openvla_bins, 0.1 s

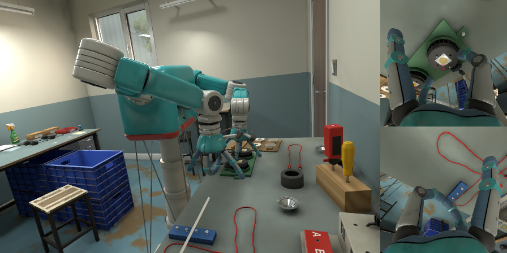R 72 141 696, 12 97 22, -53 25 -81, 0, tips 0 -6 111, 86 0 116, 0 5 110, -86 0 116. L 209 119 1012, 5 94 35, -34 34 -88, 68, tips 0 41 123, 88 0 115, 0 -40 123, -88 0 115. Base. Camera 453, -13 -97 -23

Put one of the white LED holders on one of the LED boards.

128 128 128 128 128 128 1 128 128 128 128 128 128 128 128 128 128 128 128 128 128 128 128 128 128 255 128 130 128 128 128 128 128 125 127 128 128 128 128 128 128
